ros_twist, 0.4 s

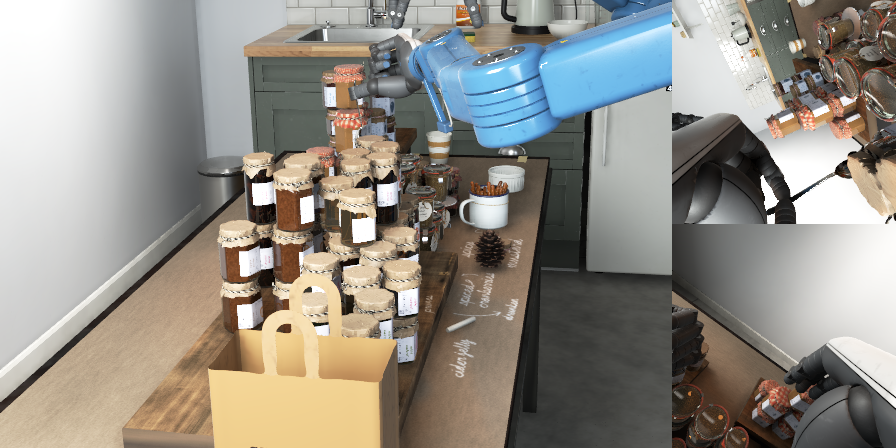R 718 -419 465, 0 0 -100, 100 0 0, 136, tips 21 -15 175, 30 148 177, 6 149 178, -18 150 173, -40 147 146. L 849 -212 355, 94 -16 -29, 17 99 1, 0, tips 25 -54 154, 27 -75 157, 10 -62 94, -14 -59 84, -30 -57 76. Camera 423 1662 728, 23 -92 -31, -97 -23 -4

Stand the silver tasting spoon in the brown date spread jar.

right_twist: {linear: {x: 0.000, y: 0.000, z: 0.000}, angular: {x: 0.00, y: 0.00, z: 0.00}}
right_gripper: {position: 0.136}
right_thumb: {thumb_x: 0.000, thumb_y: 0.000, thumb_z: 0.000}
right_index: {index_x: 0.000, index_y: 0.000, index_z: 0.000}
right_middle: {middle_x: 0.000, middle_y: 0.000, middle_z: 0.000}
right_ring: {ring_x: 0.000, ring_y: 0.000, ring_z: 0.000}
right_little: {little_x: 0.000, little_y: 0.000, little_z: 0.000}
left_twist: {linear: {x: 0.000, y: 0.000, z: -0.052}, angular: {x: 0.00, y: 0.00, z: 0.00}}
left_gripper: {position: 0.000}
left_thumb: {thumb_x: 0.000, thumb_y: 0.000, thumb_z: 0.000}
left_index: {index_x: 0.000, index_y: 0.000, index_z: 0.000}
left_middle: {middle_x: 0.000, middle_y: 0.000, middle_z: 0.000}
left_ring: {ring_x: 0.000, ring_y: 0.000, ring_z: 0.000}
left_little: {little_x: 0.000, little_y: 0.000, little_z: 0.000}
